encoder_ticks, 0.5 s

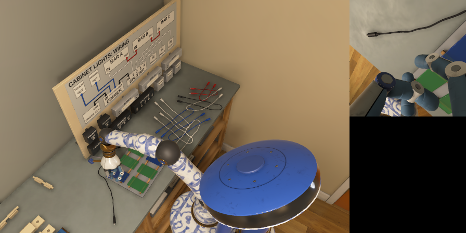R joints -20 29 -14 84 26 78 82, 512 158 132, -18 30 -94, 8 -95 -32, 28, tips 0 29 102, 16 10 146, -16 10 147. Torso joints 478. Base. Camera -104 542 1360, 36 -55 -76, -84 -54 0
1825,2377,1884,3005,2343,2939,2984,28,0,29,102,16,10,146,-16,10,147,478,0,0,2048

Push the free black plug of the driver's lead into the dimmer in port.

1852,2440,1986,3008,2406,2987,2628,29,0,29,102,16,10,146,-16,10,147,479,0,0,2048
